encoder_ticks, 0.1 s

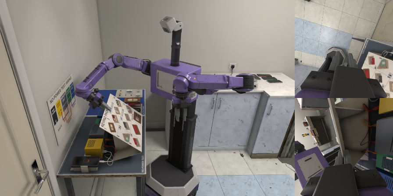R joints 118 14 21 57 51 -118 0, 541 -150 247, -51 55 -66, 46 -48 -75, 7. L joints 170 69 30 129 -36 -112 133, 388 312 314, 12 14 -98, 77 -64 0, 27. Torso joints 814. Base. Camera 1213 854 944, -64 -62 -46, -69 72 0
3390,2209,2290,2696,2628,709,2045,7,3977,2828,2393,3519,1644,775,3567,27,814,0,0,2048

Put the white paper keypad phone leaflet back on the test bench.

3456,2183,2251,2772,2581,807,2002,0,3981,2833,2390,3521,1643,771,3568,27,814,0,0,2048
